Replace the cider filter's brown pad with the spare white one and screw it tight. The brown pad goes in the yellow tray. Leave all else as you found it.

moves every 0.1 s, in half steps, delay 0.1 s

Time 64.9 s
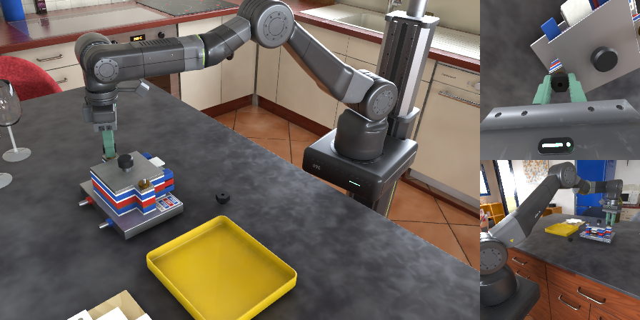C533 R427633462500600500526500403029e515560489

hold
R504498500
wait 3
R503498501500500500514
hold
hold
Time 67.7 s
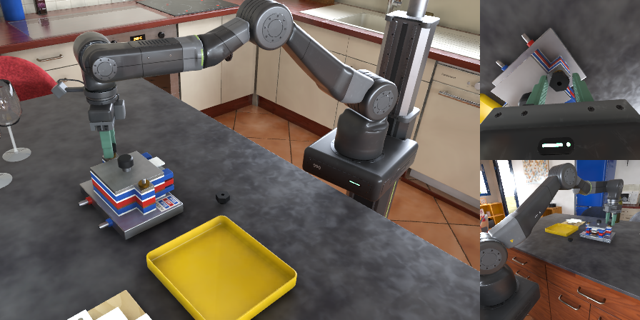C533 R427632462501600500496500600043e514561489

R503498501501616502500
R503498501498616501500
R503498501498616501500
R504498500500616500500
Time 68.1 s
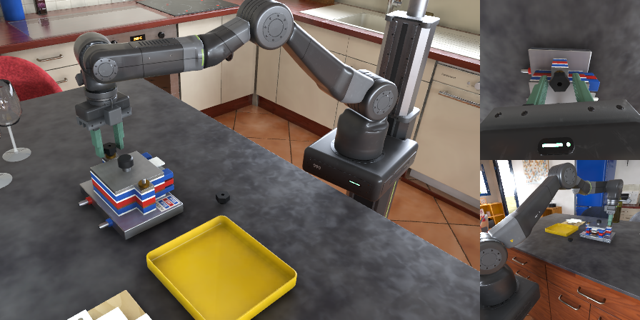C533 R427632462500600500574500568043e515561489

R504498500500616500500
R503498501500614500460
R503498501500578500460
R503498501500532500460
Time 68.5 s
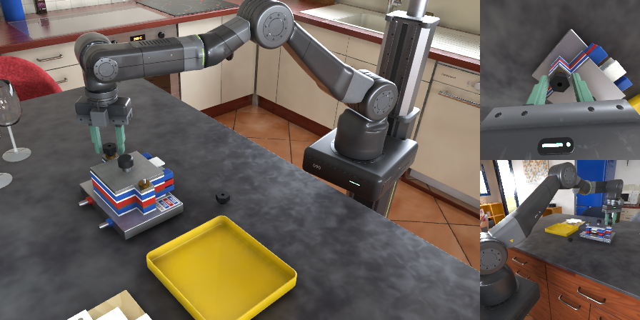C533 R427632462500600500599500488043e515560489

hold
R503498501500500500466
hold
R503498501500496500500
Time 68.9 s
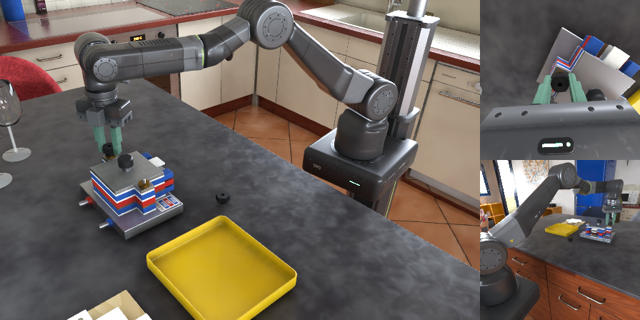C533 R427632462500600500596500474029e515561489

R503496501500460500500
R503496501500414500500
R504496500500390500500
R504496500500384500500
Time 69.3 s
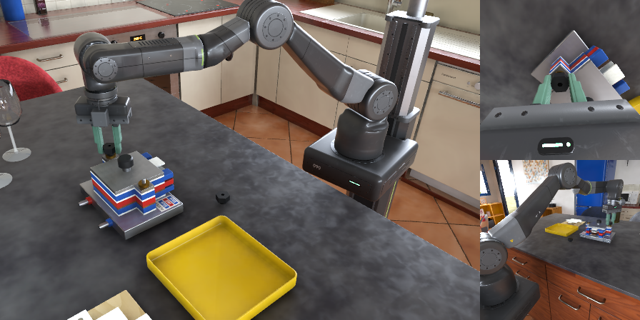C533 R427632462500600500599500516029e515561489

R504496500500384500500
R504496500500384500500
R504496500500384500500
R504496500500384500500
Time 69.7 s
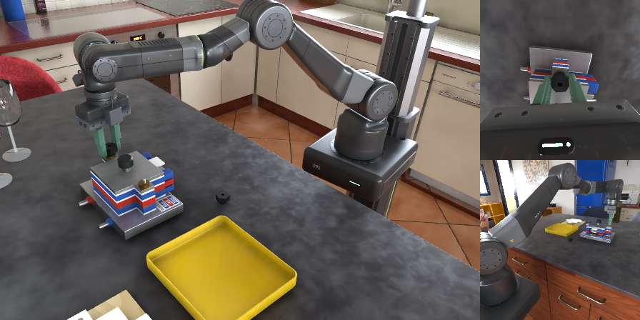C533 R426632462500600500552500585029e515561489

R505494502500384500500
R505494502500382500500
R505494502500382500500
R505494502500384500500
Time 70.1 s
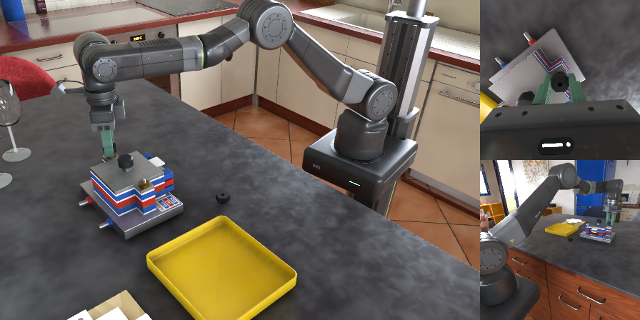C533 R426632462500600500468500595029e515561489

R505494502500384500500
R505494502500384500500
R504494503500384500500
R504494503500384500500
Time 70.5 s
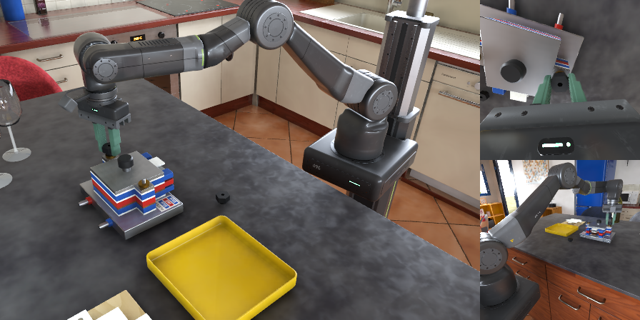C533 R427632462500600500407500536029e515560489

R504494503500384500500
R504494503500382500500
R504492503500382500500
R504492503500384500500
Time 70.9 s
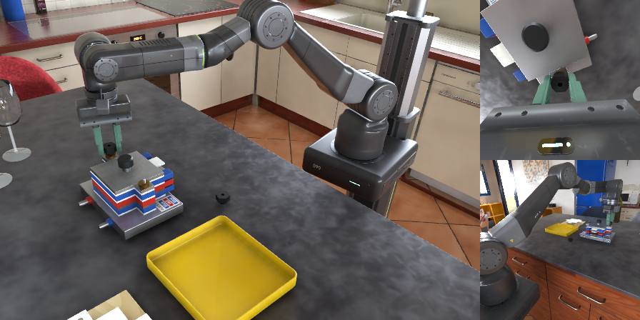C533 R427632462500600500413500451029e515560489

R502492504500384500500
R502492504500384500500
R501492502500384500500
R501492502500386500500
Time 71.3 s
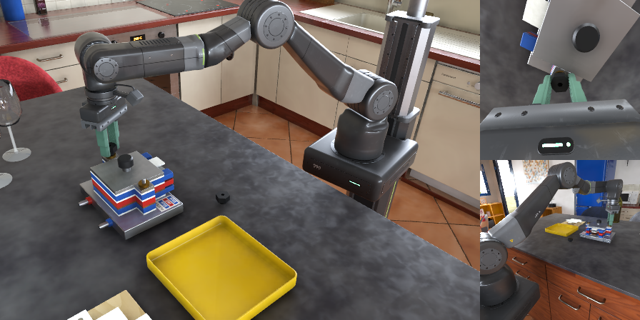C533 R427632462500600500481500402029e515560489

R501492502500422500500
hold
R503492501501494502500
hold
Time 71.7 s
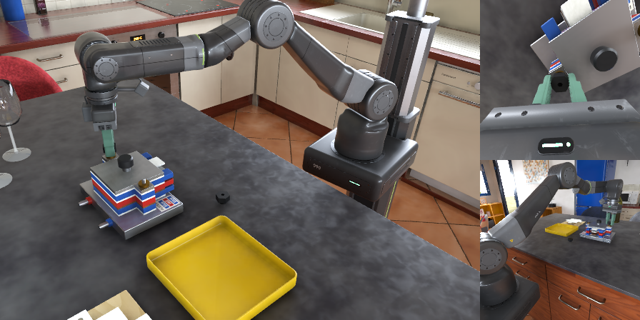C533 R427632462500600500526500403029e515560489

hold
R504498500500500500500
hold
hold
hold
R503498501500500500514
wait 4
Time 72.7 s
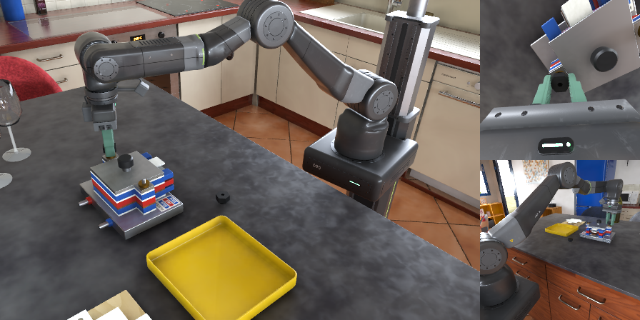C533 R427632462500600500526500404029e515560489

R504498500
hold
R503496501500532500500
R501494502501578502500
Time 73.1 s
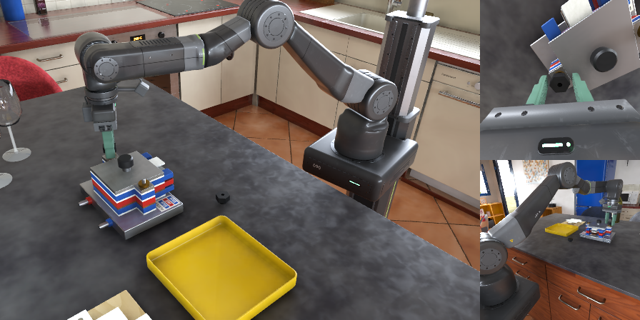C533 R427632462500600500524500403043e515560489

R501494502501606502500
R504496500500616500500
R504498500500618500500
R503498501500616500500
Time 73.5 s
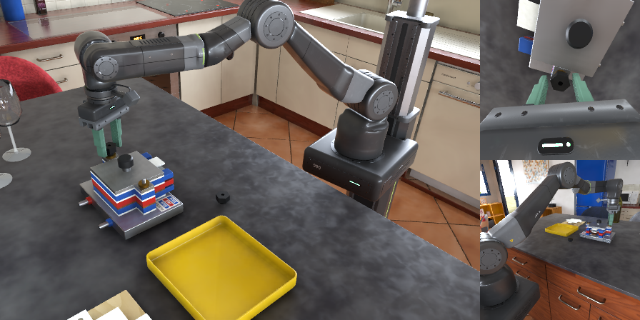C533 R427632462500600500448500415043e515560489

R502498499500616500500
R503498501500616500500
R503498501500616500500
R503498501500616500500
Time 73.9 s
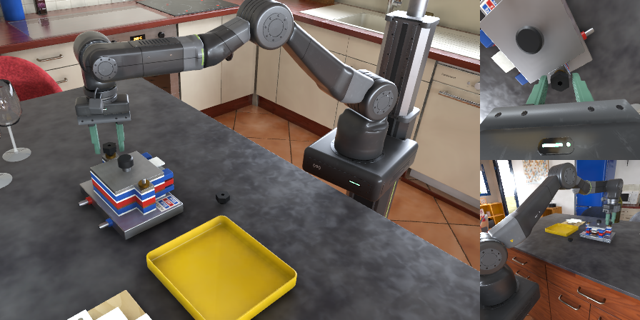C533 R427632462500600500401500485043e515561489

R504498500500616500500
R504498500500616500500
R504498500500616500500
R503500501500616500500
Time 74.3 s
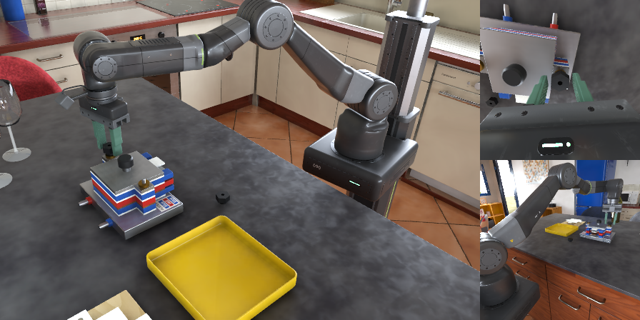C533 R427632462501600500425500566043e515561489

R503500501500616500500
R503498501500616500500
R503498501500618500500
R503498501500618500500
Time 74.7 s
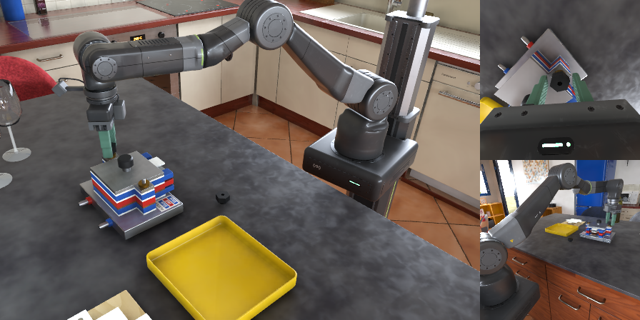C533 R427632462501600500502500600043e515561489

R503498501500616500500
R504498500501616502500
R504498500501616502500
R504498500500616500500
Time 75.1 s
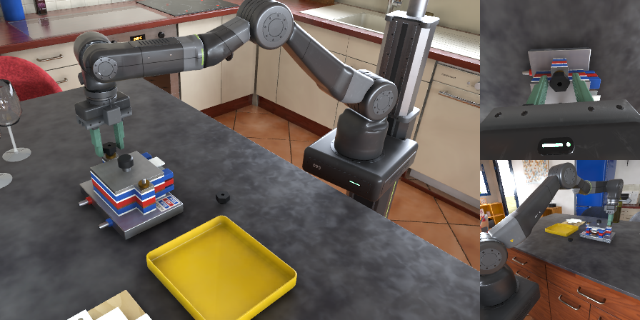C533 R427632462500600500578500562043e515561489

R503498501498616501500
R502498499498616501460
R503496501500586500460
R503498501500540500460
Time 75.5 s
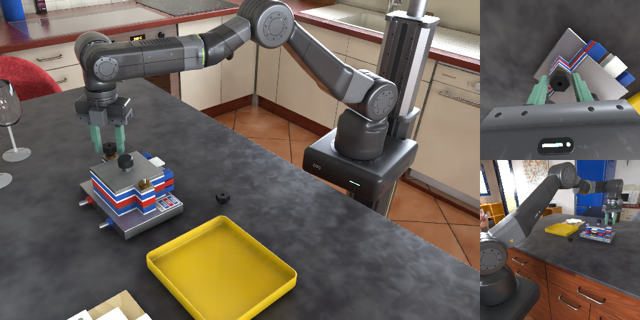C533 R427632462500600499599500483043e515560489

hold
R503498501500500500471
hold
hold
R503498501500470500500
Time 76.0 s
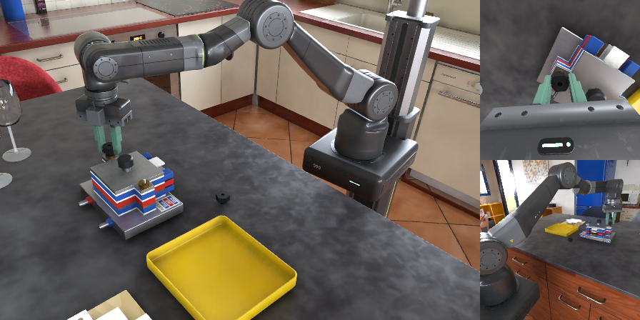C533 R427632462500600500597500474029e515560489

R504498500500422500500
R504498500500392500500
R504498500500384500500
R504496500500384500500
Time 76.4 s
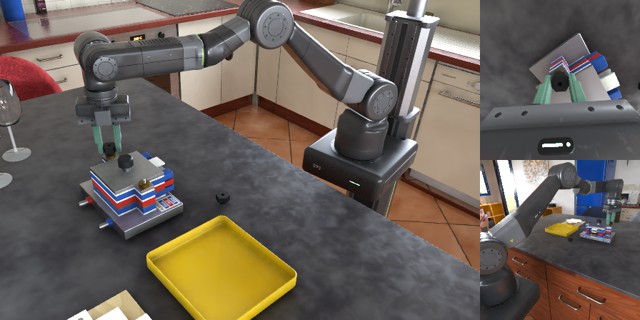C533 R427632462500600500595500532029e515561489

R504496500500384500500
R504496500500384500500
R504496500500384500500
R504496500500384500500
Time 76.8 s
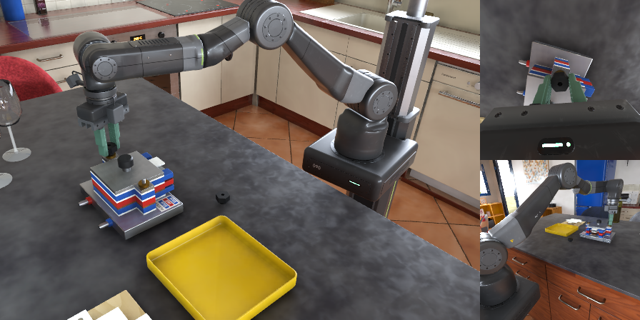C533 R427632462501600500536500593029e515561489

R504496500500382500500
R505496502500382500500
R505496502500384500500
R505496502500384500500
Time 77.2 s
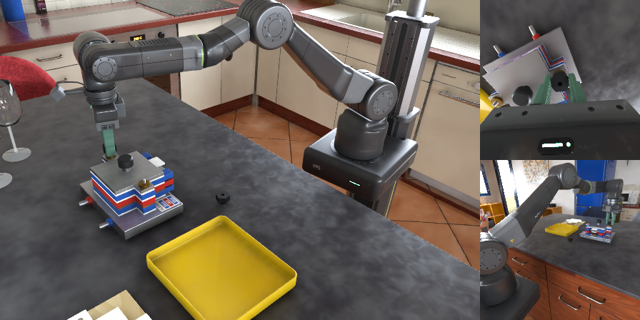C533 R427632462500600500452500588029e515561489

R505496502500384500500
R504494503500384500500
R504494503500384500500
R504494503500384500500
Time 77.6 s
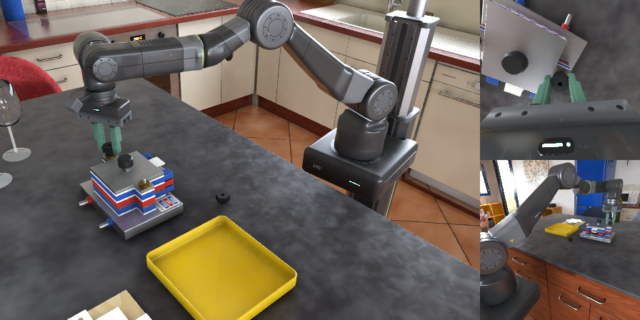C533 R427632462500600500402500520029e515561489

R503494501500382500500
R503494501500382500500
R503494501500384500500
R503494501500384500500
